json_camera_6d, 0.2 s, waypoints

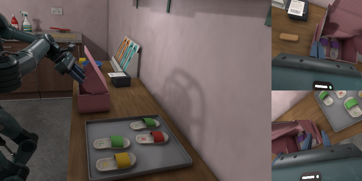R -248 -53 848, 58 67 46, 2 56 -83, 32. L -307 -111 1068, 67 57 47, 28 39 -87, 2. Base. Camera 517, 8 -91 -41
{"right": {"position": [-0.248, -0.053, 0.848], "rotation": [0.816, -0.488, -0.311, 0.016, 0.556, -0.831], "gripper": 0.032}, "left": {"position": [-0.307, -0.111, 1.068], "rotation": [0.689, -0.718, -0.102, 0.281, 0.394, -0.875], "gripper": 0.002}, "base": [0.000, 0.000, 0.000]}

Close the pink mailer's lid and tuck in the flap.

{"right": {"position": [-0.229, -0.064, 0.829], "rotation": [0.855, -0.291, -0.429, -0.180, 0.609, -0.772], "gripper": 0.039}, "left": {"position": [-0.307, -0.111, 1.068], "rotation": [0.688, -0.719, -0.097, 0.282, 0.388, -0.877], "gripper": 0.000}, "base": [0.000, 0.000, 0.000]}
